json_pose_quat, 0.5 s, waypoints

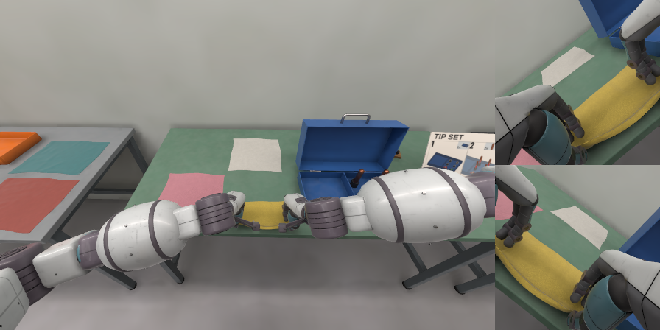R 541 -152 32, -1 0 -100, 100 9 -1, 17, tips 22 40 153, 30 76 155, 5 79 155. L 552 39 32, 0 0 -100, -99 15 0, 16, tips 21 -40 153, 30 -76 155, 5 -77 155. Base. Head 0 44. Camera 198 0 646, 72 0 -69, 0 -100 0
{"right": {"position": [0.541, -0.152, 0.032], "rotation": [0.001, -0.676, -0.737, 0.004], "gripper": 0.017, "thumb": [0.022, 0.040, 0.153], "index": [0.030, 0.076, 0.155], "middle": [0.005, 0.079, 0.155]}, "left": {"position": [0.552, 0.039, 0.032], "rotation": [0.003, -0.652, 0.758, 0.000], "gripper": 0.016, "thumb": [0.021, -0.040, 0.153], "index": [0.030, -0.076, 0.155], "middle": [0.005, -0.077, 0.155]}, "base": [0.000, 0.000, 0.000], "head": [0.000, 0.767]}

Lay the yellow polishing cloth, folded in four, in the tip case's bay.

{"right": {"position": [0.537, -0.153, 0.033], "gripper": 0.056, "thumb": [0.022, 0.020, 0.153], "index": [0.030, 0.096, 0.154], "middle": [0.006, 0.096, 0.154]}, "left": {"position": [0.548, 0.039, 0.033], "gripper": 0.055, "thumb": [0.021, -0.020, 0.154], "index": [0.030, -0.096, 0.154], "middle": [0.006, -0.096, 0.155]}}
